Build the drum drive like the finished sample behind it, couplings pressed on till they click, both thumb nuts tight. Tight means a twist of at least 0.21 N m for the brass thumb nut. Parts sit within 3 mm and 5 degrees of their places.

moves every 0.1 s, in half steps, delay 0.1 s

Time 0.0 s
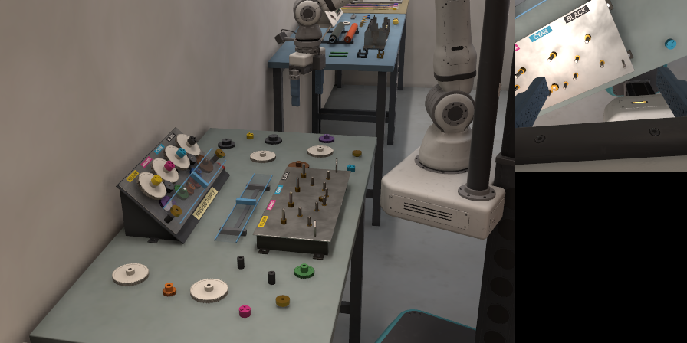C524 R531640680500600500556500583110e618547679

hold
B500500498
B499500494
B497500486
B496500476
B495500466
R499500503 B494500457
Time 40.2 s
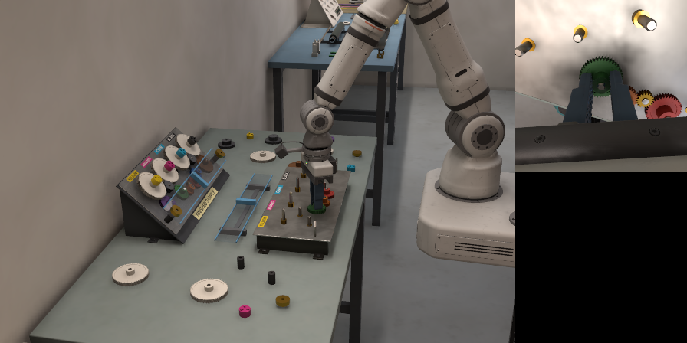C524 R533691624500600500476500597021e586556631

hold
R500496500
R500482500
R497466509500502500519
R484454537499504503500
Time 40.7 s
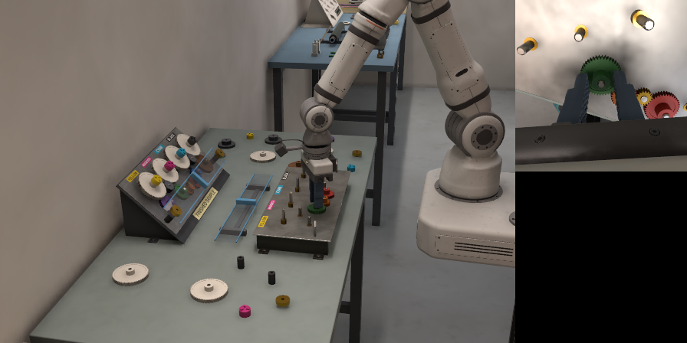C524 R532688624500600500477500597025e589555632

R470454569498506504500
R458466592499506506500
R455480601499508506500
R453490605499508506500
R453496608499508506500
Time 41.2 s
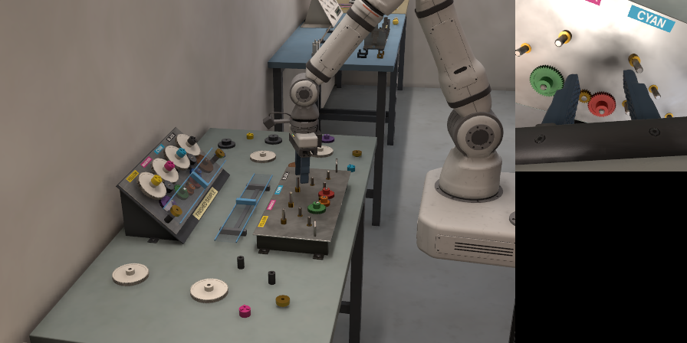C524 R522680647495600498483501599044e590555641

R451498606502508506500
R451500606503510508500
R451500606501510509500
R453500608500510507500
R451500606500510507500
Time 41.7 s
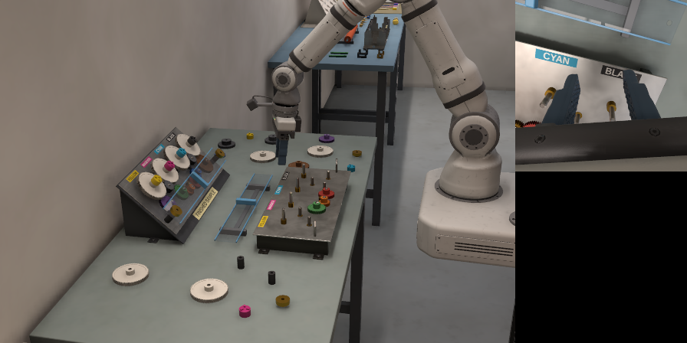C524 R509680676489599499491500600044e582560653

R451500606501512509500
R451500606501512509500
R451500606501510509500
R451500606501510509500
R451500606501512509500
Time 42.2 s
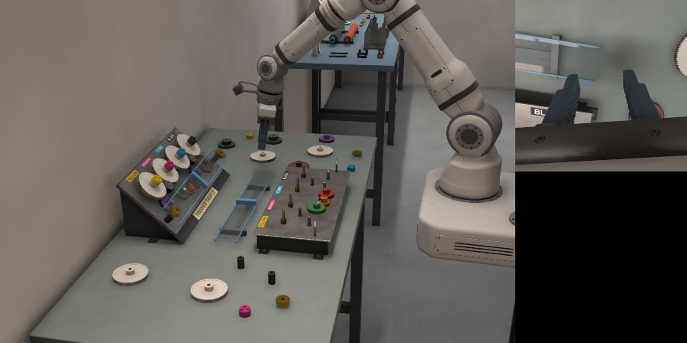C524 R495680704482598500501500600044e574569667

R454500607501512509500
R453500608501510509500
R453502608501510509500
R451504606501510509500
R453508605503510508500
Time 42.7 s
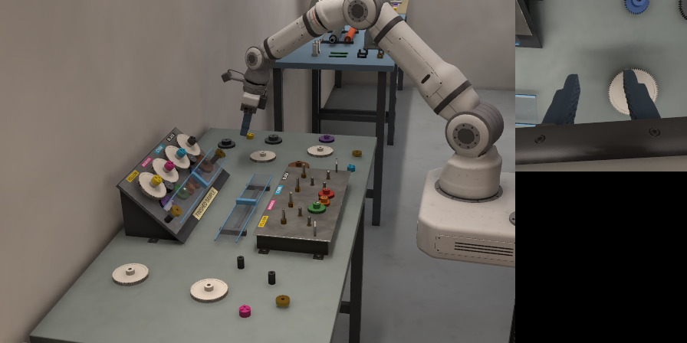C524 R482680732475597502511501599044e566584682

R453512605503510508500
R453520605503510508500
R455528601502508506500
R458542592502508506500
R464550575502508506500
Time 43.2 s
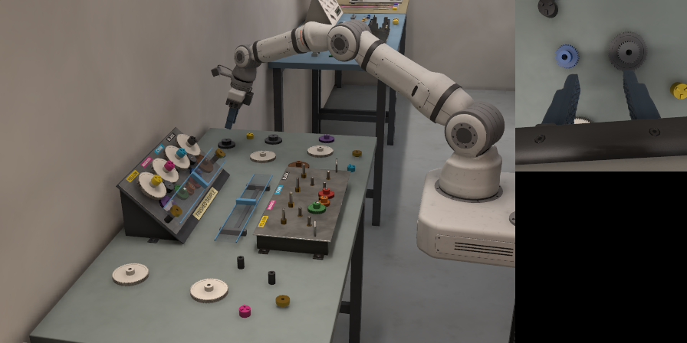C524 R470687759470595506519500598044e558611697

R477546545502506506500
R491534518502506506500
R496514505
hold
hold
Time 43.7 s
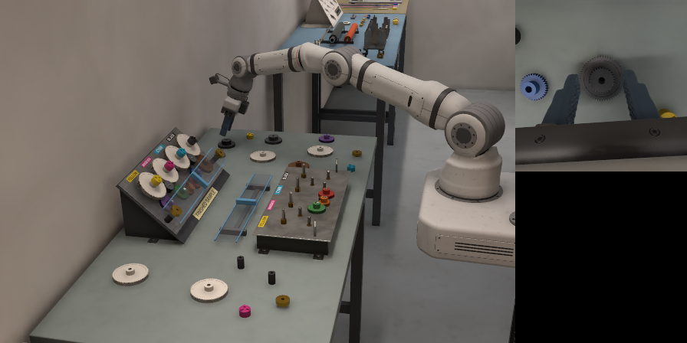C524 R467695765467594508523500597044e556623701

hold
hold
R502506499
R503516498
R503526498
R502534499
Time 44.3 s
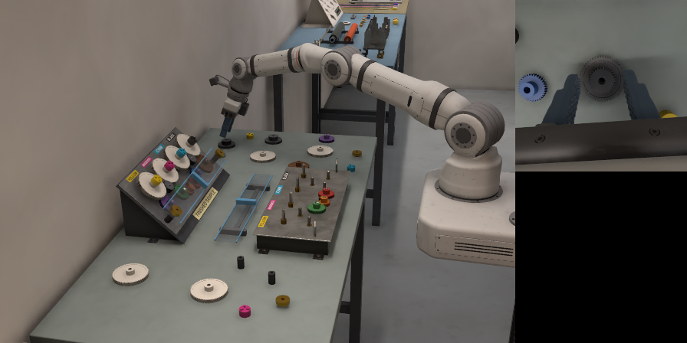C524 R468697765467594508523500597044e556623701

R500532500
R500522500
hold
hold
R500500500
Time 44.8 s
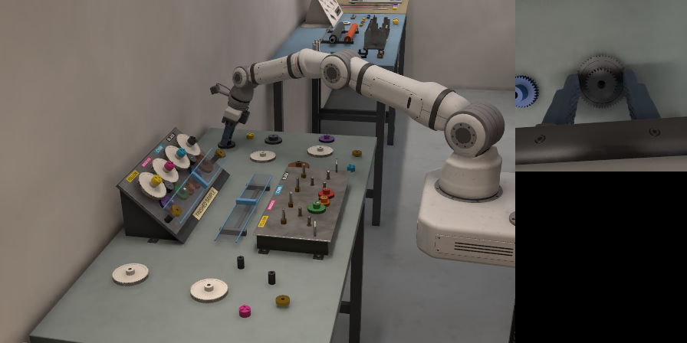C524 R468703765467594508523500597044e556626701

R500500500500500500460
R500500500500500500460
R500498500500500500460
R500500500500500500467
hold
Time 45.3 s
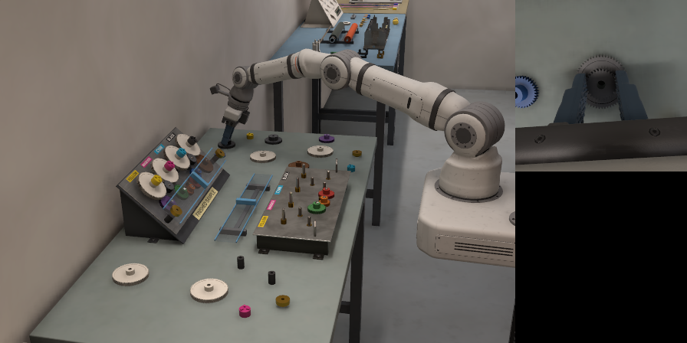C524 R468703765467594508523500597028e556626701

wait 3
R502484499
R502466496500502500500
R508438483
R512420465500504500500
R521418439500506500500
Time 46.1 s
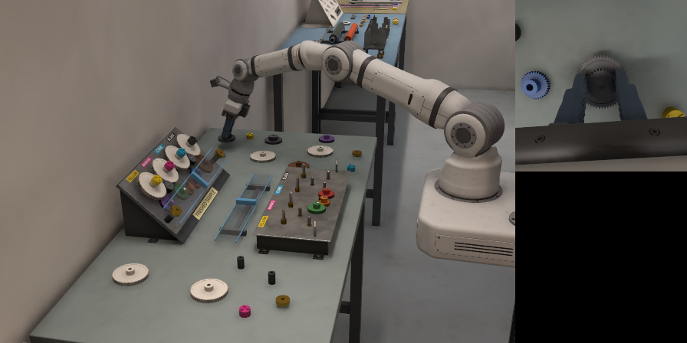C524 R469692761467594508525500597028e558614698

R529434419500506500500
R535450406500504500500
R536464400499504498500
R538476396499506498500
R537484395499506498500
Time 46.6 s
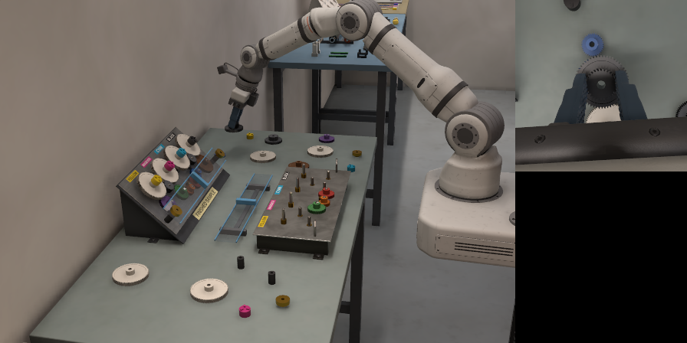C524 R478679737467594511530500595028e566584682

R539488394499506498500
R539492394499506498500
R537496395500506500500
R537498395500506500500
R537500395499506498500
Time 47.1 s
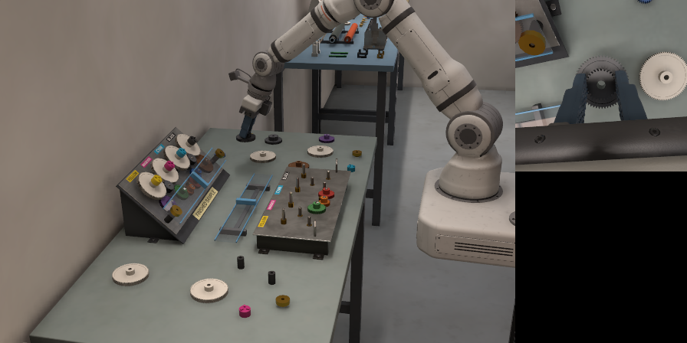C524 R488677709468594513535500594028e575568666

R539500394499506498500
R539500394500508500500
R537500395500508500500
R538500396499506498500
R538500396497506499500
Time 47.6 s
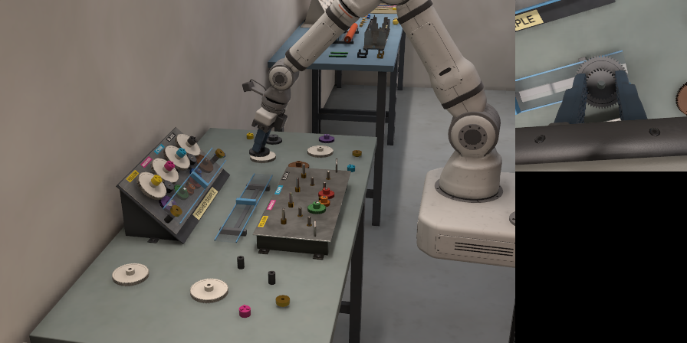C524 R499677678469594515542499591028e583559651

R537500395498506501500
R537500395500506500500
R537500395499508498500
R537498395499508498500
R539500394500506500500
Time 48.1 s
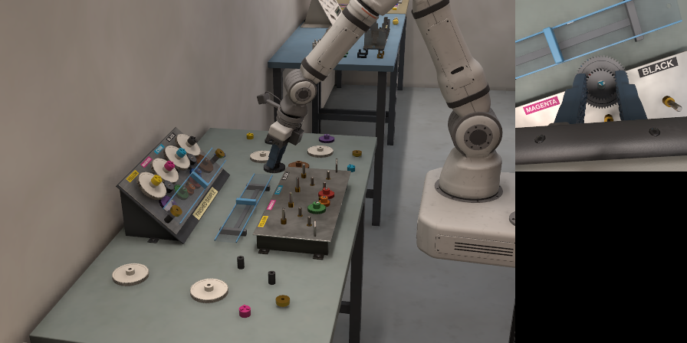C524 R508677653470594516547500588028e591554639

R539500394500506500500
R537500395498506501500
R535502396497506499500
R534512401
R529522412500504500500
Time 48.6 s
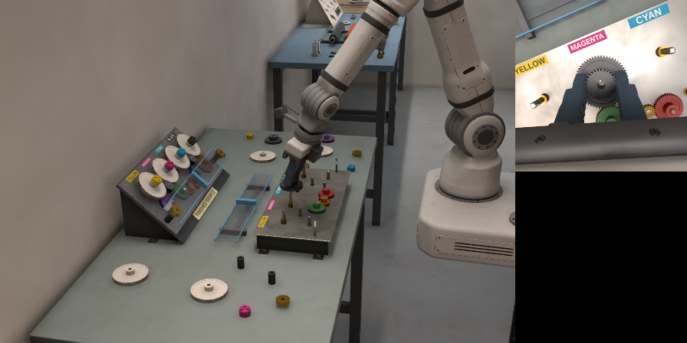C524 R519678625470594518551500586028e596553629

R520532445500504500500
R507532475497504499500
R501520494
hold
hold
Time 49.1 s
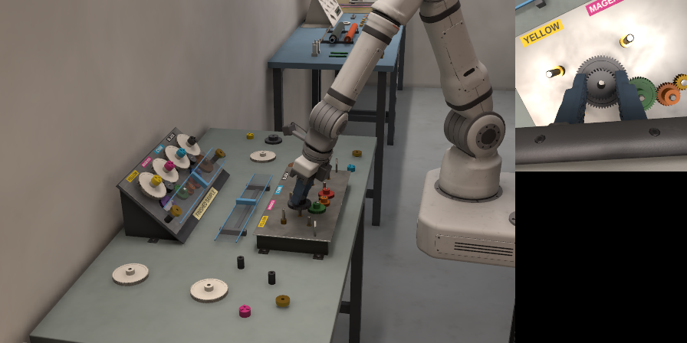C524 R521684617471594518553500585028e593554625

hold
hold
R500502500
R500504500
R500508500
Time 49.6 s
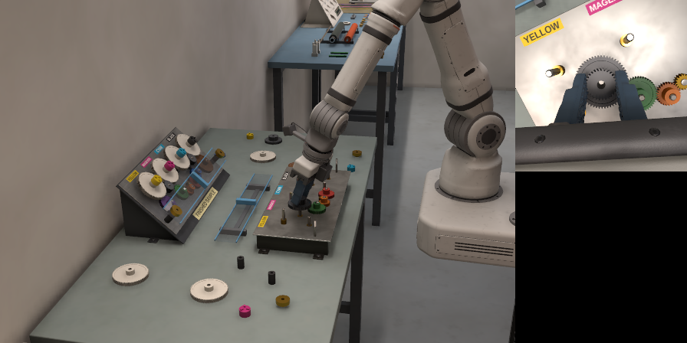C524 R521684617471594518553501585028e592554625

R500510500
R500512500
R500512500
R498512501
R500512500
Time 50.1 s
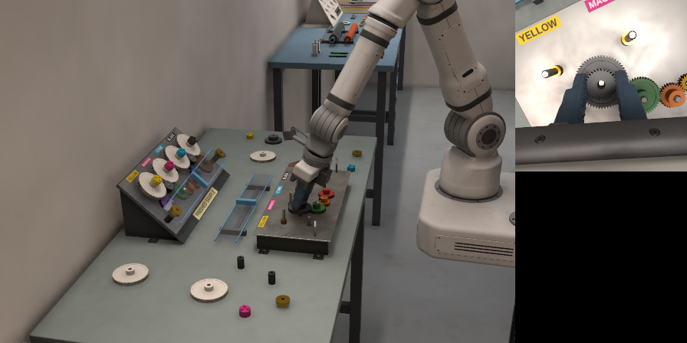C524 R522687617471594518553500585028e590556624

R500512500
R498512501
R498510501
R498510501
R498508501
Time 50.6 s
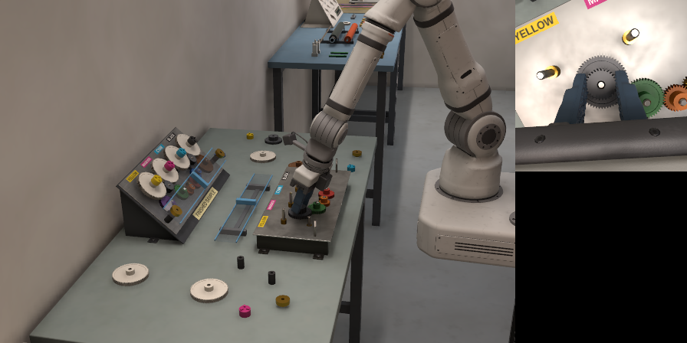C524 R522690617471594517553500585028e587557623

hold
R498502501
hold
R500500500
hold
hold
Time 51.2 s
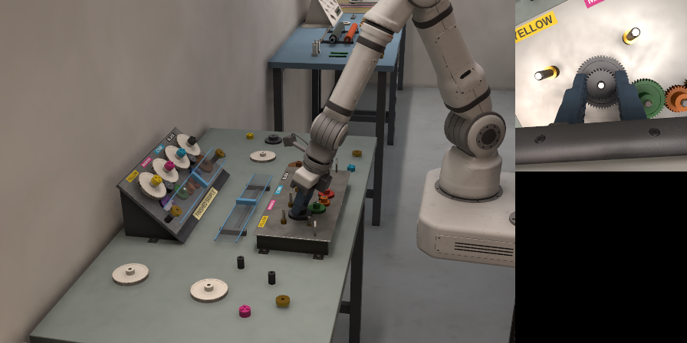C524 R522691617471594518553500585028e587557623

hold
hold
R500500500500500500511
hold
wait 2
R500492500
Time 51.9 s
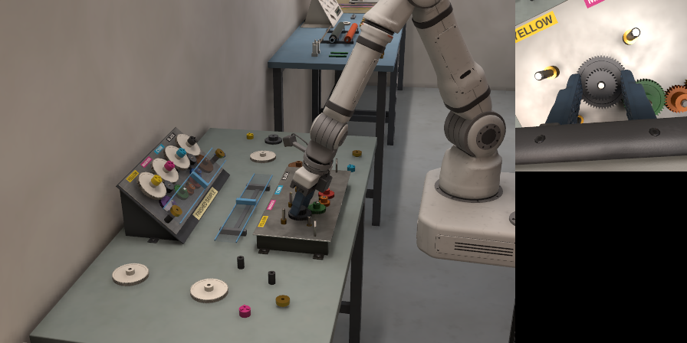C524 R522691617471594518553500585039e587557623

R498480501
R495464513500500500491
R484450540501496497500
R471450568499494498500
R459468589499494498500
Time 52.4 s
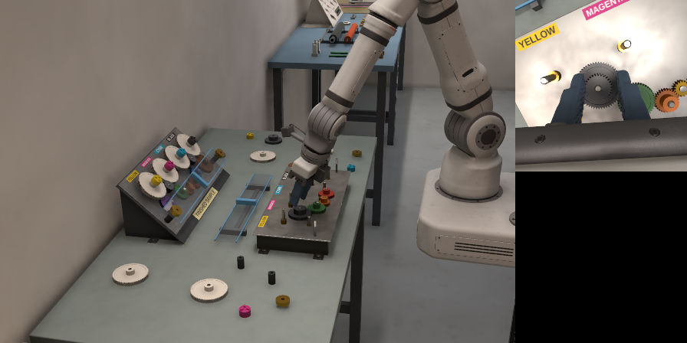C524 R519682623471594517551500586030e593554628

R454486599499494496500
R452494603499492496500
R455498604498490497500
R455500604498490497500
R454500602499490496500
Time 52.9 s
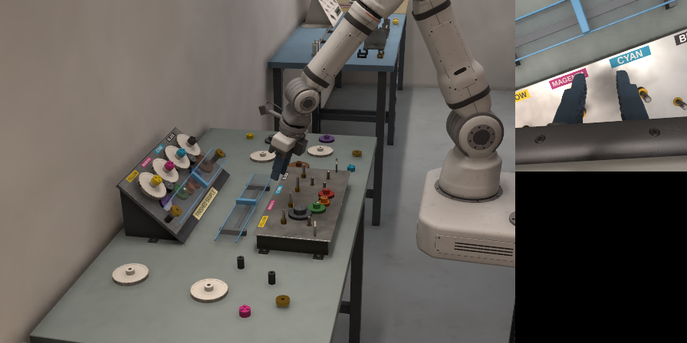C524 R507679649473595513546501589030e586556640

R452500603501490497500
R454500602501490497500
R455500604499490496500
R455500604499490496500
R454500602498490497500
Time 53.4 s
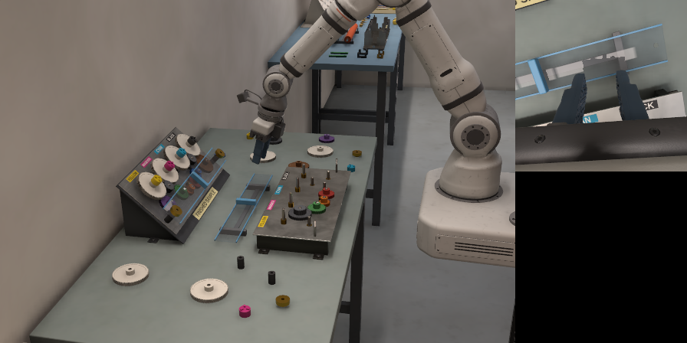C524 R494679677476597510538500593030e576564653

R454500602498490497500
R455500604499488496500
R455502604499490496500
R455504604499490496500
R455506604501490497500
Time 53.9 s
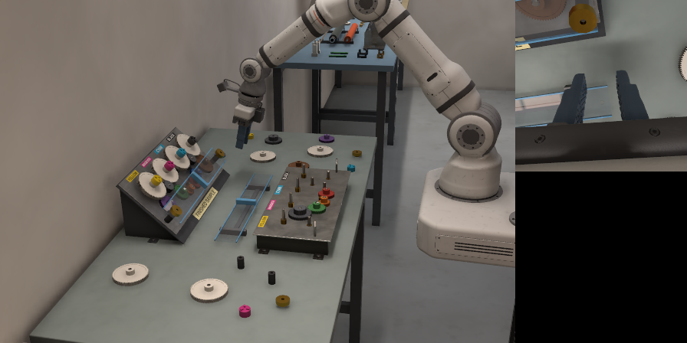C524 R481680704480598505528501596030e565577668

R454510602501490497500
R454516602501492497500
R454524602501492497500
R456532595501492497500
R461546585501492497500
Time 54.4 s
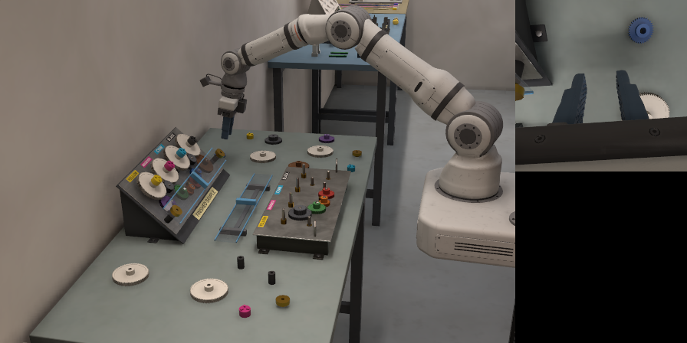C524 R469685731483598503520500598030e554602685

R469552565501494497500
R482546537501494497500
R493528515
R499510503501498502500
hold
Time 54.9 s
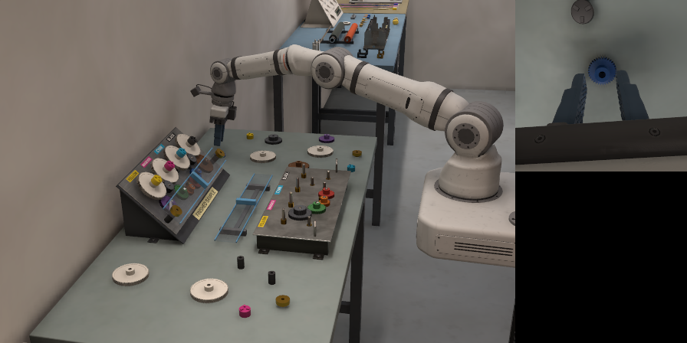C524 R464696743486599502515500599030e549622691

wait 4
R500498500
hold
hold
hold
R500506500
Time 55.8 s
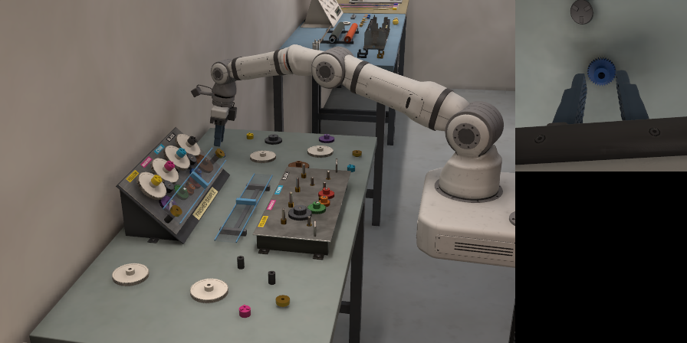C524 R464695743485599502515500599030e549621691

R500514500
R500526500
R500534500
R500532500
R500522500
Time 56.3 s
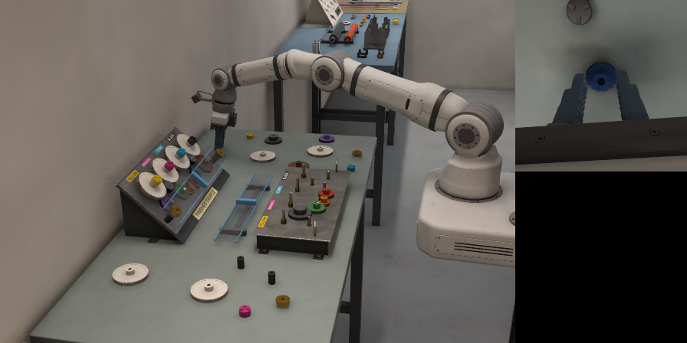C524 R464703743485599502515500599030e549624691

hold
hold
R502500499500500500470
hold
hold
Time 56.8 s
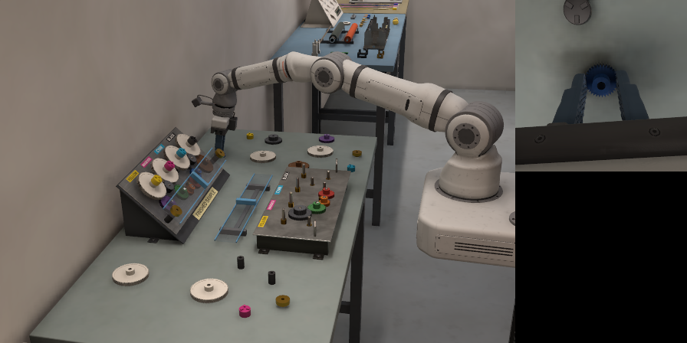C524 R464703743485599502515500599028e549625691

R500498500
hold
hold
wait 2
R500486500
R502468496
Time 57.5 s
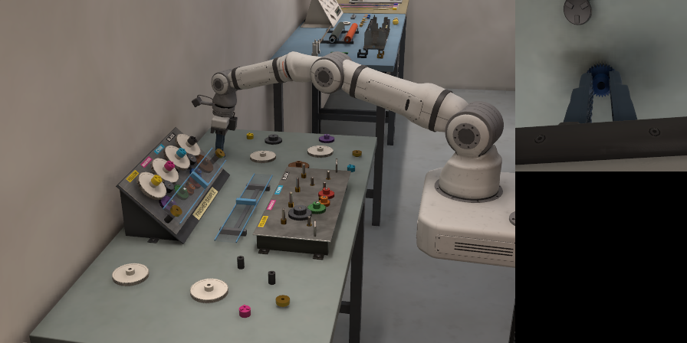C524 R464703743485599502515500599016e549624691

R511440488500498500500
R522424475500496500500
R537420455500496500500
R552434438
R563448425499496498500
